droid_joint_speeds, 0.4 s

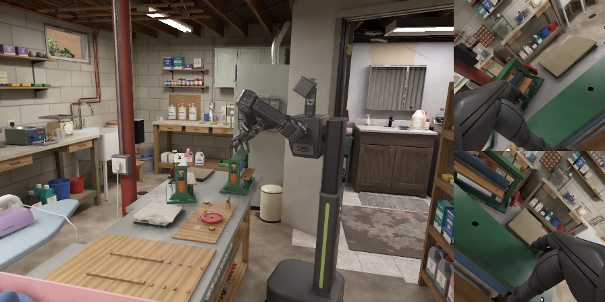R joints 86 42 -91 116 52 -70 66, 522 -90 225, 1 -1 -100, 97 25 1, 80, tips 13 -7 104, 17 86 105, 3 85 105, -11 86 102, -23 85 87. L joints 130 31 -131 128 68 -66 114, 472 115 269, 1 -2 -100, -97 -24 0, 53, tips 12 5 104, 12 -84 105, 5 -37 63, -9 -33 56, -18 -33 51. Torso joints 771. Base. Camera -395 1860 667, 46 -86 -20, -88 -47 2

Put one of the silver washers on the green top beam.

[0.28, 0.11, 0.01, 0.03, 0.32, -0.03, -0.12, 0.00, 0.000, 0.000, 0.000, 0.000, 0.000, 0.000, 0.000, 0.000, 0.000, 0.000, 0.000, 0.000, 0.000, 0.000, 0.000, -0.44, 0.82, 0.24, -0.50, 0.16, 0.47, -1.29, 0.67, 0.002, -0.041, -0.031, 0.001, 0.037, -0.034, 0.000, 0.000, 0.000, 0.000, 0.000, 0.000, 0.000, 0.000, 0.000, 0.000, 0.000, 0.000, 0.000]
